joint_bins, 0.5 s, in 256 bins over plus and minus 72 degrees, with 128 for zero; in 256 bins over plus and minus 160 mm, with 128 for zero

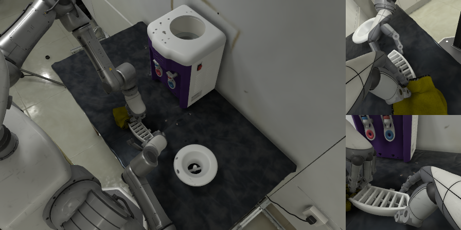R joints 8 33 -64 121 -17 -61 103, 442 -25 30, 11 56 -82, 98 -19 0, 39, tips 14 22 134, 24 77 136, 7 77 135, -12 71 131. L joints 92 41 -125 117 90 -17 -16, 464 98 54, -7 22 -97, 18 96 20, 1, tips 16 -37 135, 26 -53 135, 9 -54 137, -11 -51 131. Torso joints 759. Base. Camera 100 -424 1088, 41 32 -85, 64 -77 1

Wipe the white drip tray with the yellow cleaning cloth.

128 128 128 128 128 128 128 58 128 128 128 128 128 128 128 128 128 128 128 128 127 129 126 132 114 129 141 0 128 128 128 128 128 128 128 128 128 128 128 128 128 128 128 128
